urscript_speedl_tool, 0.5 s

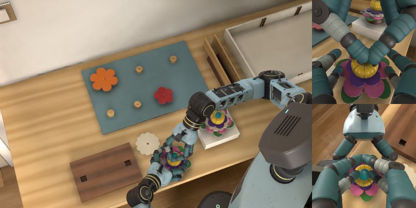R 95 1376 508, -39 74 -54, -81 0 59, 0, tips 19 -7 127, 19 3 125, -19 16 130, -19 -15 130. L 99 1418 515, 52 43 73, 81 0 -58, 81, tips 19 49 131, 19 -49 131, -19 -50 131, -19 50 131. Base. Camera 1476, 2 89 46, 100 -3 0

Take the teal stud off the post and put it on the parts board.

speedl(in_tool([0.010, 0.000, -0.011, 0.00, 0.00, 0.00]), a=5) # right
rq_move(255) # right
set_thumb([0.000, 0.000, 0.000]) # right
set_index([0.000, 0.000, 0.000]) # right
set_middle([0.000, 0.000, 0.000]) # right
set_ring([0.000, 0.000, 0.000]) # right
speedl(in_tool([0.000, 0.000, 0.000, 0.00, 0.00, 0.00]), a=5) # left
rq_move(69) # left
set_thumb([0.000, 0.000, 0.000]) # left
set_index([0.000, 0.000, 0.000]) # left
set_middle([0.000, 0.002, -0.001]) # left
set_ring([0.000, -0.002, 0.001]) # left
set_base([0.000, 0.000, 0.000])
